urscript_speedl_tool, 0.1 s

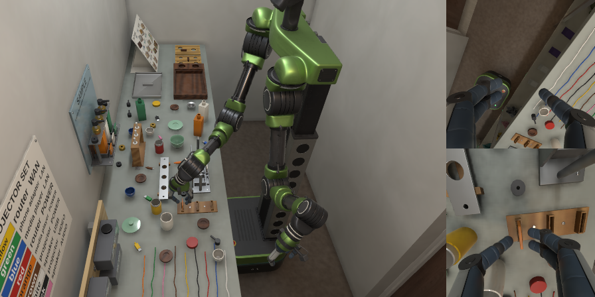R -107 1225 915, 9 100 1, 99 -9 10, 24, tips 0 -21 145, 12 20 147, -12 20 147. L 281 1069 565, 0 100 0, -85 0 -53, 59, tips 0 39 145, 12 -38 147, -12 -38 147. Base. Camera 1288, 5 69 72, 100 -7 0

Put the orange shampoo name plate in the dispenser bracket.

speedl(in_tool([-0.004, -0.005, 0.005, 0.00, 0.00, 0.00]), a=5) # right
rq_move(208) # right
set_thumb([0.000, 0.000, 0.000]) # right
set_index([0.000, 0.000, 0.000]) # right
set_middle([0.000, 0.000, 0.000]) # right
speedl(in_tool([0.000, 0.000, 0.000, 0.00, 0.00, 0.00]), a=5) # left
rq_move(135) # left
set_thumb([0.000, 0.000, 0.000]) # left
set_index([0.000, 0.000, 0.000]) # left
set_middle([0.000, 0.000, 0.000]) # left
set_base([0.000, 0.000, 0.00])
